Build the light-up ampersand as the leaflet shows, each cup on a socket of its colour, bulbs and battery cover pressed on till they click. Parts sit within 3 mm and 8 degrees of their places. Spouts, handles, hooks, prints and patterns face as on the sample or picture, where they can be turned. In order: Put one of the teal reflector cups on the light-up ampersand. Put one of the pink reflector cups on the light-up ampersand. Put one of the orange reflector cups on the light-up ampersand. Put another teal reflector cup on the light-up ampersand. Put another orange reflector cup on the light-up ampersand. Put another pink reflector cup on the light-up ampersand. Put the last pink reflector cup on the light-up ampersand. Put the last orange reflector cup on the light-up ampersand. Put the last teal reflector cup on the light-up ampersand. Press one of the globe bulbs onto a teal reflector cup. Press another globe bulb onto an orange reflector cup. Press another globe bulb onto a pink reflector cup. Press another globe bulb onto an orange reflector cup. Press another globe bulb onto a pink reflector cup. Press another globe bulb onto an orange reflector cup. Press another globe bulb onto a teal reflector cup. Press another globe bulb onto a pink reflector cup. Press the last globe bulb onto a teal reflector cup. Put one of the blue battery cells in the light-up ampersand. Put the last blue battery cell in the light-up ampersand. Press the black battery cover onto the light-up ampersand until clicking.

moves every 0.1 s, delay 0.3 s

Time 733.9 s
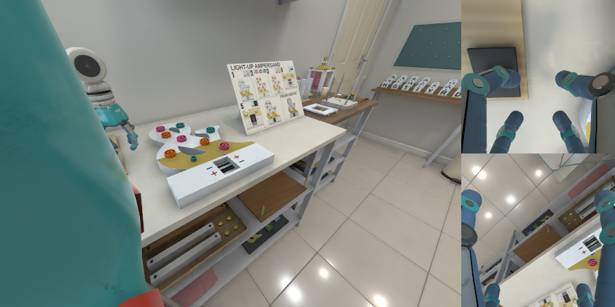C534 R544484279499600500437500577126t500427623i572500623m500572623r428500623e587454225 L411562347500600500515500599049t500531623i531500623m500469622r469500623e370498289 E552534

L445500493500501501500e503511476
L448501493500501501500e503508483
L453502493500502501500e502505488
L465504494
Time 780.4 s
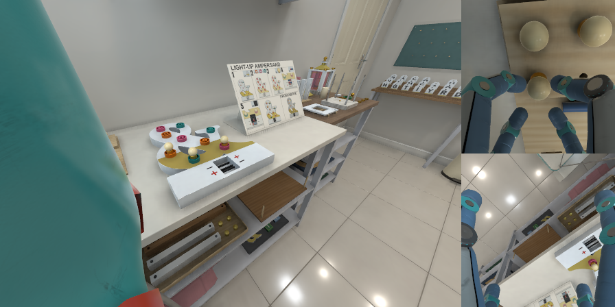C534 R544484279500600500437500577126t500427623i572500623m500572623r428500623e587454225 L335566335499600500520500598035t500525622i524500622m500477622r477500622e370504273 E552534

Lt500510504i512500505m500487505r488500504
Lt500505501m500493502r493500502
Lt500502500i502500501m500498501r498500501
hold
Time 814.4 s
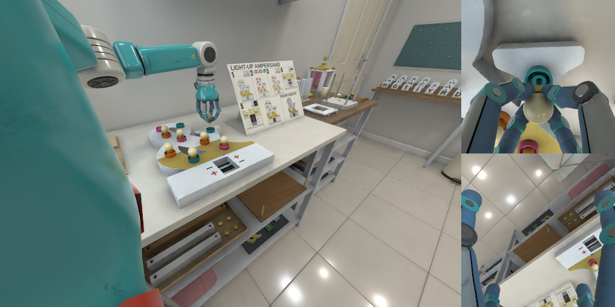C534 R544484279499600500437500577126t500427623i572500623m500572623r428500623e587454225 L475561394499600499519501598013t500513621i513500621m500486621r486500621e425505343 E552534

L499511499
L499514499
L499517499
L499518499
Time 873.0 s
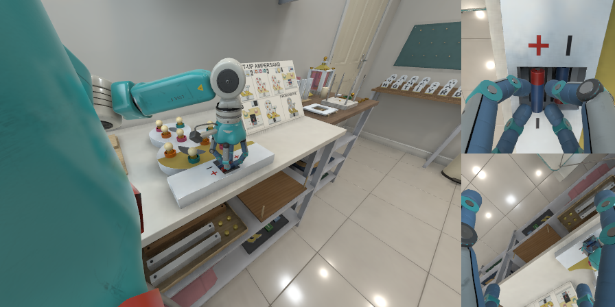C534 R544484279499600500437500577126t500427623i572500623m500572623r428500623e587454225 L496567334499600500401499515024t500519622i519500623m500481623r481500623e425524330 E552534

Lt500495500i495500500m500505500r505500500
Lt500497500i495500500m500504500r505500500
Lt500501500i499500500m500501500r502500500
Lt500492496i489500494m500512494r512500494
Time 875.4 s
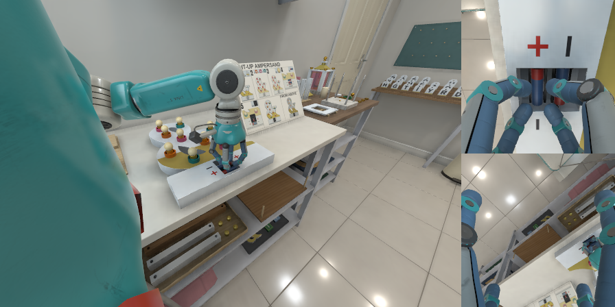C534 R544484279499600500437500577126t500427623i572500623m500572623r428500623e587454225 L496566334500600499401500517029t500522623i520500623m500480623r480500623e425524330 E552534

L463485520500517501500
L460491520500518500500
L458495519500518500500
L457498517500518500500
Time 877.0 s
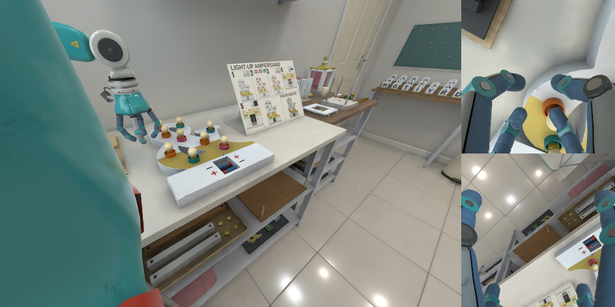C534 R544484279499600500437500577126t500427623i572500623m500572623r428500623e587454225 L428555350500600500462500592038t500526623i526500623m500474624r475500623e374485309 E552534

L462506485500518500500e494522456
L470509486500517501500e499522464
L480511490500516501500e503520475
L488511495500515501500e504517485
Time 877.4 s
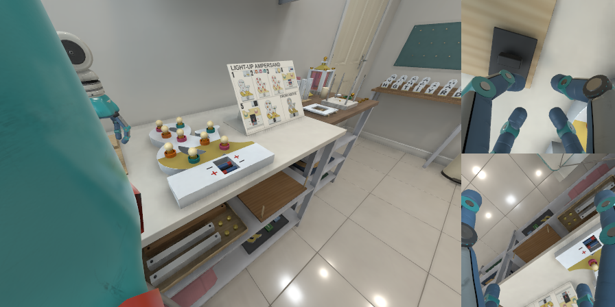C534 R544484279499600500437500577126t500427623i572500623m500572623r428500623e587454225 L410556344500600500487500599038t500526623i526500623m500474624r475500623e368491289 E552534

L495507498500510500500e502509492
L499503499500504500500e501503498
hold
hold
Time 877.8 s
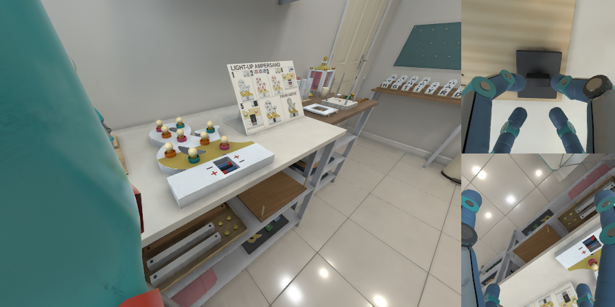C534 R544484279499600500437500577126t500427623i572500623m500572623r428500623e587454225 L402561340500600499510501600038t500526623i526500623m500474624r475500623e368499277 E552534

L501507499t500499500
L503516498
L502520498
L501519499
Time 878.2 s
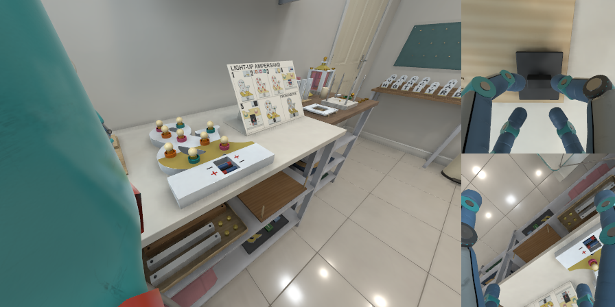C534 R544484279500600500437500577126t500427623i572500623m500572623r428500623e587454225 L402562340499600500512501599038t500526623i526500623m500474624r475500623e369500277 E552534

L500515499
L500510499
L500505500
hold
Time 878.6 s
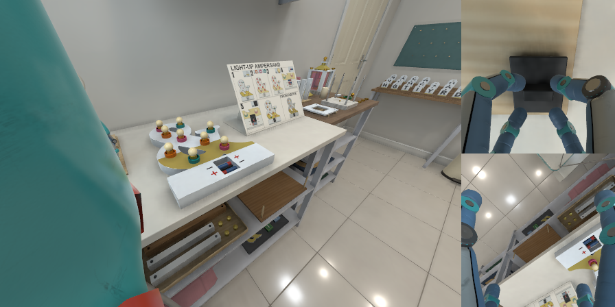C534 R544484279500600500437500577126t500427623i572500623m500572623r428500623e587454225 L403571339499600499511501599037t500525623i526500623m500474624r475500623e370504277 E552534

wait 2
Lt500492500i491500500m500509500r509500500
Lt500488500i488500500m500513500r512500500
L500498499t500488500i487500500m500513500r513500500
Lt500495498i492500497m500508497r508500497
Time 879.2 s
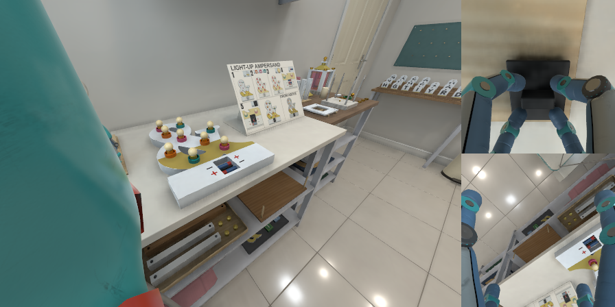C534 R544484279500600500437500577126t500427623i572500623m500572623r428500623e587454225 L403573339499600499511501599037t500525623i526500623m500474624r475500623e371505277 E552534

Lt500485490i478500486m500523485r523500485
Lt500475481i466500471m500535470r535500470
L500495500t500472479i463500467m500538466r538500466
L500487500i463500467
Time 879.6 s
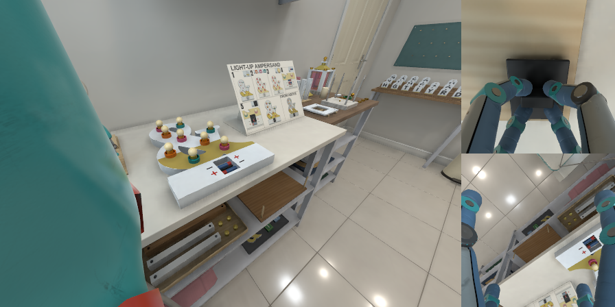C534 R544484279500600500437500577126t500427623i572500623m500572623r428500623e587454225 L403573339499600499511501599020t500516624i517500624m500483625r482500625e371505276 E552534

L502475501m500538466r538500466
L507465503
L516461507
L529463513500501500500
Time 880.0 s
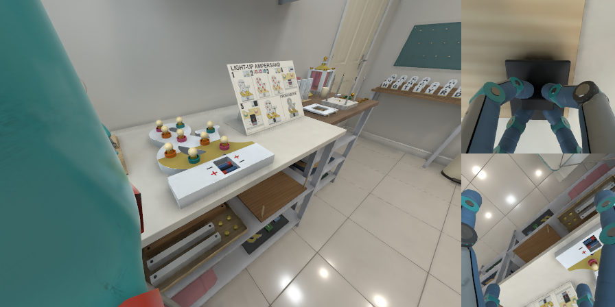C534 R544484279500600500437500577126t500427623i572500623m500572623r428500623e587454225 L403571339499600499511501599016t500514621i515500622m500485623r484500622e370504276 E552534

L541471518
L549482519
L552491517
L554496514500501500500e526512547
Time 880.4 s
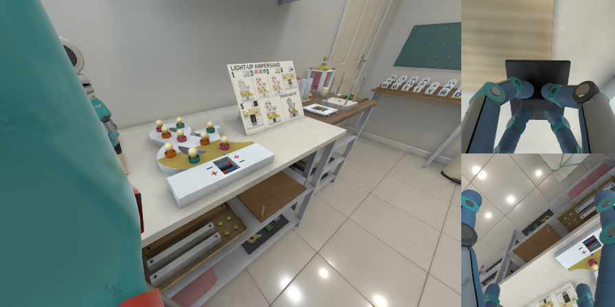C534 R544484279500600500437500577126t500427623i572500623m500572623r428500623e587454225 L410556342500600500512500599016t500514621i515500622m500485623r484500622e369500284 E552534

L554498509e528510544
L556499505e528497546
L555499500e530495543
L555498495e534505536
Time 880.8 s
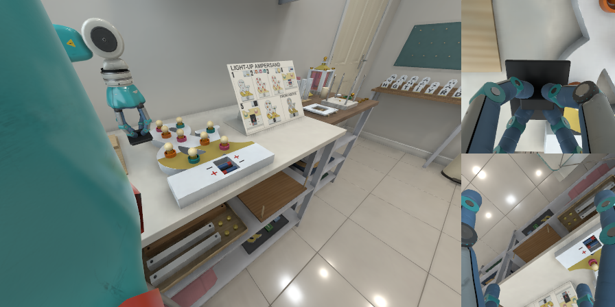C534 R544484279500600500437500577126t500427623i572500623m500572623r428500623e587454225 L432551350499600499513501599016t500514621i515500622m500485623r484500622e378502304 E552534

L555498490500501499500e537506534
L555499487e539504532
L553499483e541504529
L552500478e543505525
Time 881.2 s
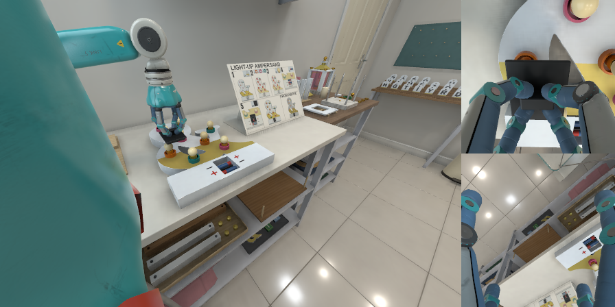C534 R544484279500600500437500577126t500427623i572500623m500572623r428500623e587454225 L456551351499600499513501599016t500514621i515500622m500485623r485500622e391503323 E552534

L548503476500501499500e543505521
L542506476e540512513
L533510479e533517505
L522513485e522517499
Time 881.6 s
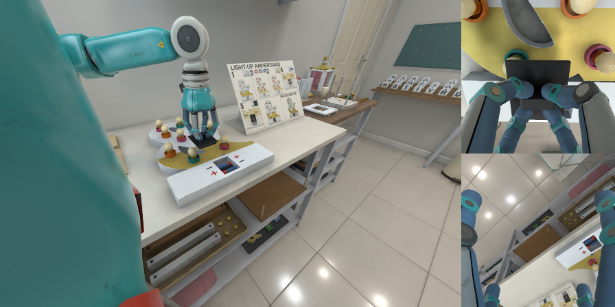C534 R544484279500600500437500577126t500427623i572500623m500572623r428500623e587454225 L480551344499600499515501599016t500514621i515500622m500485623r485500622e409505336 E552534

L510511492
L503505497
L500500499
hold
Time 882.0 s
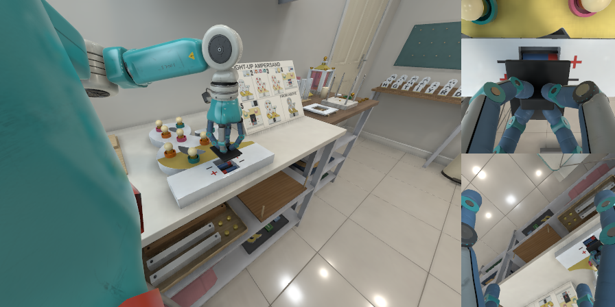C534 R544484279499600500437500577126t500427623i572500623m500572623r428500623e586454225 L495556336499600500516501599016t500514621i515500622m500485623r485500622e423510339 E552534

hold
hold
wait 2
L499498499
hold
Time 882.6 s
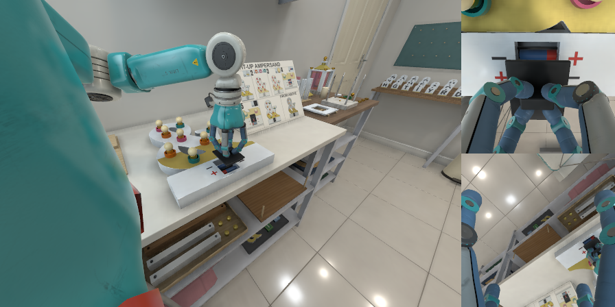C534 R544484279499600500437500577126t500427623i572500623m500572623r428500623e587454225 L496557335499600499516501599016t500514621i515500622m500485623r485500622e424511339 E552534

hold
L499499500
L499500500
L497506503
L495512506499500500500
L496516505
L497517503
L499514501
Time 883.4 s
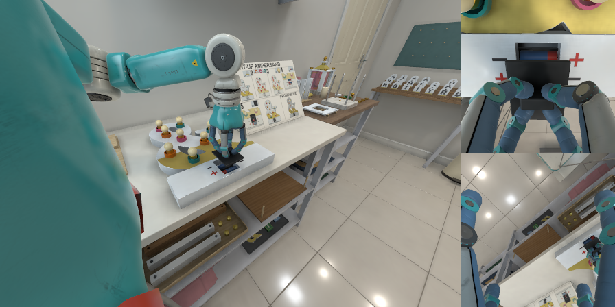C534 R544484279499600500437500577126t500427623i572500623m500572623r428500623e587454225 L495559335499600499516501599016t500514621i515500622m500485623r485500622e424512338 E552534

L500510500
L500507499
L499506499
L499507499
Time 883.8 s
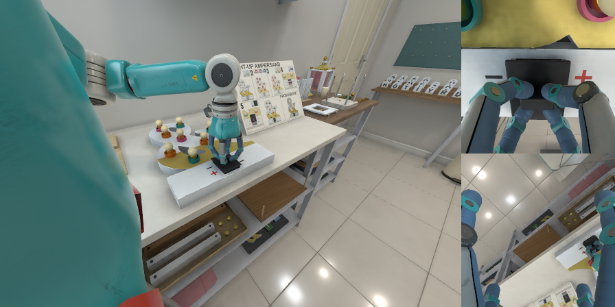C534 R544484279499600500437500577126t500427623i572500623m500572623r428500623e587454225 L494566337499600498516502599016t500514621i515500622m500485623r485500622e422513337 E552534

L499509499499499500500
hold
hold
L499509499500500500500
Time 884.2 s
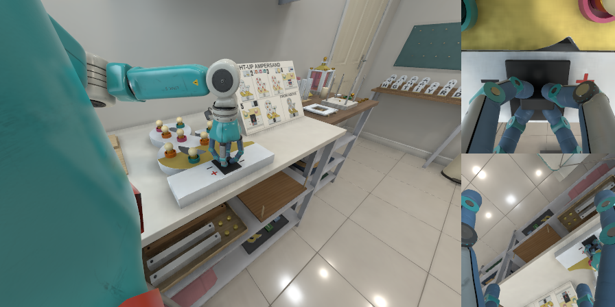C534 R544484279500600500437500577126t500427623i572500623m500572623r428500623e587454226 L494568337500600499516501599016t500514621i515500622m500485622r485500622e422514337 E552534

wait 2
L499504499t500479486i469500477m500531476r531500477
L499500499t500492496i488500494m500512494r512500494
L499499499t500501500i501500500m500499500r499500500
L499498499t500502500i502500500m500498500r498500500
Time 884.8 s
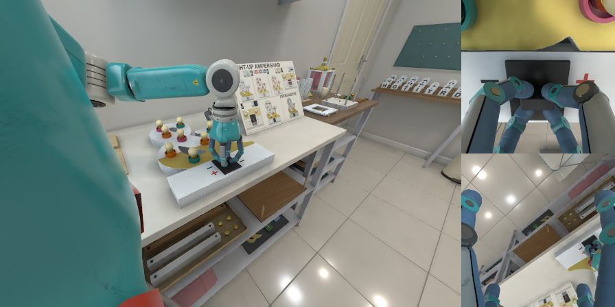C534 R544484279500600500437500577126t500427623i572500623m500572623r428500623e587454226 L494568337500600498516502599016t500514621i515500622m500485622r485500622e422514337 E552534

Lt500503500i503500500m500497500r497500500
L500497499t500503500i504500500m500496500r497500500
L500491499t500514500i514500500m500486500r487500500
L500484499t500525500i525500500m500476500r477500500
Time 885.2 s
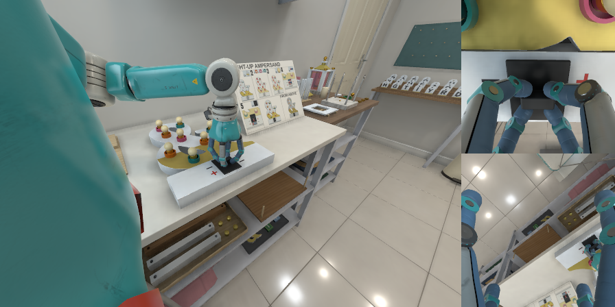C534 R544484279499600500437500577126t500427623i572500623m500572623r428500623e587454225 L494567337500600498515502599021t500517622i517500622m500483623r482500623e422514337 E552534

L498475500t500523500
L496467501t500513500i514500500m500486500r486500500
L491461506i505500500e494474511
L485460511t500500501e487463513
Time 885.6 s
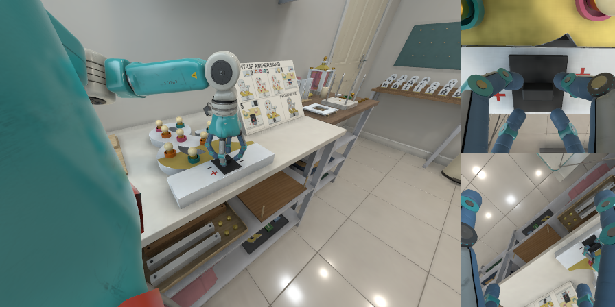C534 R544484279499600500437500577126t500427623i572500623m500572623r428500623e587454225 L494563337500600498516502599053t500534623i533500623m500468623r468500623e422513337 E552534

L480465514
L479473515
L481480513
L485486511500500501500
